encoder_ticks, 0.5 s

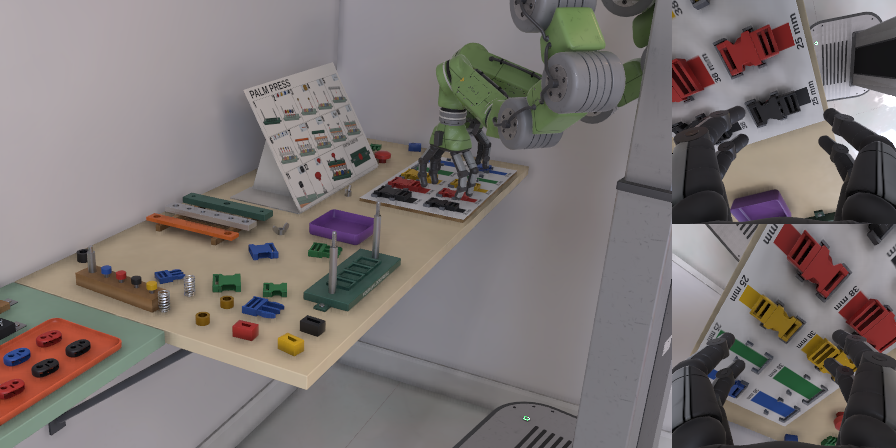R joints -8 -36 76 65 45 -130 4, 426 -158 66, 3 -3 -100, 63 77 0, 109, tips 18 -63 147, 18 62 147, -18 57 147, -18 -57 147. L joints -33 -45 85 61 45 -127 67, 354 23 66, -1 0 -100, -98 19 1, 87, tips 18 52 147, 18 -52 147, -18 -51 147, -18 51 147. Torso joints 731. Base. Camera -516 1560 657, 57 -74 -37, -78 -62 4
1960,1641,2908,2788,2565,566,2092,109,18,-63,147,18,62,147,-18,57,147,-18,-57,147,1677,1541,3017,2739,2561,603,2808,87,18,52,147,18,-52,147,-18,-51,147,-18,51,147,731,0,0,2048

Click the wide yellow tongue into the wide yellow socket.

1962,1773,2806,2781,2606,536,1553,100,18,-58,147,18,58,147,-18,58,147,-18,-57,147,1677,1566,3034,2664,2521,629,3030,88,18,52,146,18,-52,147,-18,-52,147,-18,51,147,731,0,0,2048
